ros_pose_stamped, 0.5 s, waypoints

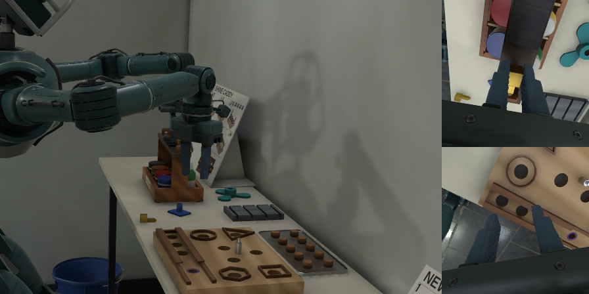R 430 -334 188, 1 1 -100, 66 -75 0, 39. L 493 91 183, -1 1 -100, 100 -5 -1, 15. Base. Camera 16 -1821 574, 30 93 -21, 95 -29 5
right_pose: {position: {x: 0.4304, y: -0.3342, z: 0.1879}, orientation: {x: -0.935, y: -0.354, z: -0.005, w: 0.001}}
right_gripper: {position: 0.0387}
left_pose: {position: {x: 0.4927, y: 0.0907, z: 0.1825}, orientation: {x: -0.725, y: -0.689, z: 0.000, w: 0.006}}
left_gripper: {position: 0.0149}
base: {forward: 0.0000, left: 0.0000, turn_left: 0.000}

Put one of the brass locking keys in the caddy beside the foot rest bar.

right_pose: {position: {x: 0.4302, y: -0.3346, z: 0.1875}, orientation: {x: -0.935, y: -0.354, z: -0.004, w: 0.001}}
right_gripper: {position: 0.0392}
left_pose: {position: {x: 0.4932, y: 0.0906, z: 0.1680}, orientation: {x: -0.726, y: -0.688, z: -0.002, w: 0.006}}
left_gripper: {position: 0.0002}
base: {forward: -0.0001, left: 0.0002, turn_left: 0.000}
